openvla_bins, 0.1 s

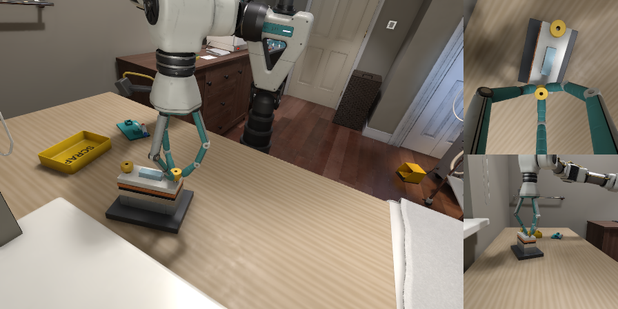R -115 36 485, -13 82 56, 42 -46 78, 18, tips 0 -15 198, 15 7 199, -13 9 199. Base. Camera 1214, 14 -82 -55

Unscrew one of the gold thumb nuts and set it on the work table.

129 124 126 128 128 128 5 128 128 128 128 128 128 128 128 128 128 128 128
